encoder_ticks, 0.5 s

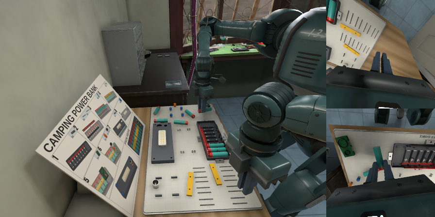R joints 96 46 -115 123 -97 69 -118, 354 -160 62, -2 4 -100, -25 97 4, 17. L joints 103 72 -106 125 -89 84 -110, 361 296 138, -1 0 -100, -31 95 0, 6. Torso joints 342. Base. Camera 530 539 499, 0 -86 -52, -100 3 -5
3136,2571,744,3448,949,2830,711,17,3215,2869,837,3466,1034,3008,793,6,342,0,0,2048

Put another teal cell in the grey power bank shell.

3073,2364,824,3350,964,2741,953,0,3217,2869,838,3466,1036,3011,793,8,341,0,0,2048
